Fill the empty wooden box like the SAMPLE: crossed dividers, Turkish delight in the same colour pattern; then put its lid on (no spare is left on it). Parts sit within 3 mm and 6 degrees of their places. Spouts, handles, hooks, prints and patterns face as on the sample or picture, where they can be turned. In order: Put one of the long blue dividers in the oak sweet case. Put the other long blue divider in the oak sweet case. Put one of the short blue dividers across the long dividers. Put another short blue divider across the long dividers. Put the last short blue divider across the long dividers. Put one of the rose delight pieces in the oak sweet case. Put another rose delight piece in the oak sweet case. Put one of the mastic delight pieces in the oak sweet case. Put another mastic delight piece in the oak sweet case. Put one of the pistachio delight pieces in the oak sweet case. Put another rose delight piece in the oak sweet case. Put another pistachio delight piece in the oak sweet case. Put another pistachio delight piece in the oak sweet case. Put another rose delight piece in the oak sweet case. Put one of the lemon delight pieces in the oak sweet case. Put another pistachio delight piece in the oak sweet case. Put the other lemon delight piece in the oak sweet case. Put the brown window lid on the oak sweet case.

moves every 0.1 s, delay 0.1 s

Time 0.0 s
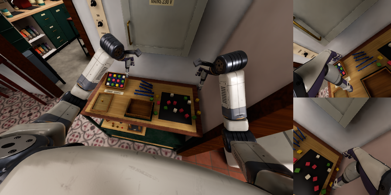C554 R576603353500600500519500598096t515488623i521606624m504606625r487607622l472604602e595609272 L474599373500600500481500402096t515512623i521394624m504394625r487393622l472396602e414598309

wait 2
Li501500500r500511501l500502501
Li502500500m501500500r500542494l502524507
Li502500500m502500500r502563467l506554496
Lr503551448l507561468
Lr502523457l505538455
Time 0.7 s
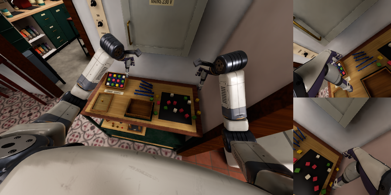C554 R576603353500600500519500598096t515488623i521606624m504606625r487607622l472604602e595609272 L474599373500600500481500402096t515512623i523395624m505394625r488450602l476438605e414598308

Ll501511465
Ll500500486
Lr500500498l500498495
Rm500498500 Lr500500498l500499497
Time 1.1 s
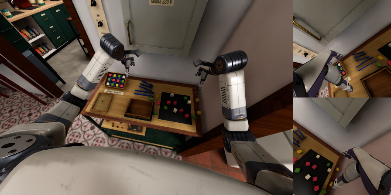C554 R576603353500600500519500598096t515488623i521606624m504606625r487607622l472604602e595609272 L474599373500600500481500402096t515512623i523394624m506394625r490461570l478462562e414598309

Ri498500500m500481499r500489501l500498501 Lr500500498
Ri496500500m500456485r500458494l502476507 Lr500500498l501500499
Ri495500500m502445462r502437467l506446496 Ll501500499
Rm502459456r503450448l507439468 Lr500500498
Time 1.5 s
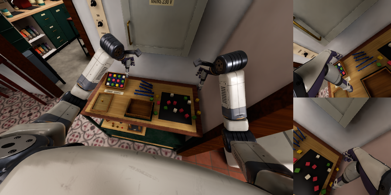C554 R577603353500600500519500598080t515488623i517606624m504561609r488562613l474576609e595609272 L474599373500600500481500402096t515512623i523394624m506394625r490461568l479461560e414598309

Ri498500500m502483469r502477457l505462455 Lr500499499
Rl501489465 Lr500499499
Rm500499494l500500486
Rt500501500i500499500m500500496r500501495l500501494 Lt500499500i501501500m500501500
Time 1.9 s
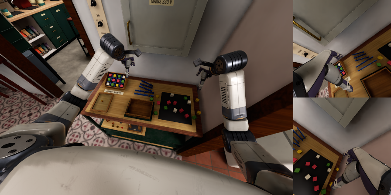C554 R577603353500600500519500598072t515488623i515605624m506544578r490539570l478538563e595609272 L474599373500600500481500402096t515512623i523394624m506394625r490460566l479461560e414598309

R500504500t500512501i500489501 L500504500t500488501i500515501m500512500
R500509500t500514501i500488501 L500509500i500515501
R500510500t500515501i500485501 L500510500t500486501i500513500m500512500
R500506500t500513500i500486500 L500506500t500490500i500511500m500512500
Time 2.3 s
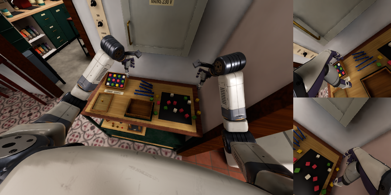C554 R577605353500600500519500598051t515502624i516592625m506544575r490540566l478539560e595611270 L474602373500600500481500402076t515500624i523410625m506406625r490460566l479461560e413599307

Rt500513500i500487500 Lt500489500i500512500m500512500
Rt500513500i500488500 Lt500488500i500512500m500512500
Rt500512500i500489500 Lt500488500i500512500m500512500
Ri500495500 Lt500489500i500512500m500512500
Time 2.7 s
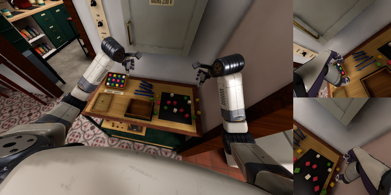C554 R577606353500600500519500598027t515517624i516575625m506544575r490540566l478539560e595611270 L474602373500600500481500402047t515485625i523425625m506421625r490460566l479461560e413599307

Rt500502500i500496500 Lt500491500i500512500m500512500
Rt500502500i499498500 Lt500490500i500511500m500512500 B500507494
Rt500502499i500495499m500500499r500500499l501500499 Lt500490500i500505500m500508500 B500520481
Rt500501500i500499500 Lt500490500i500503500m500506500 B500535466
